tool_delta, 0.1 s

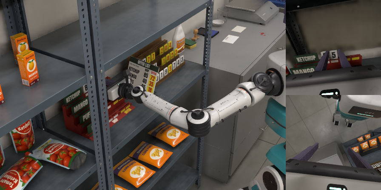R 713 694 1754, 0 100 0, -93 0 -37, 128. L -246 886 1527, -81 9 58, 58 0 82, 40. Base. Camera 1040, -1 53 85, 100 3 0

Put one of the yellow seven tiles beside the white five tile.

L500500500500500500506 B500500500
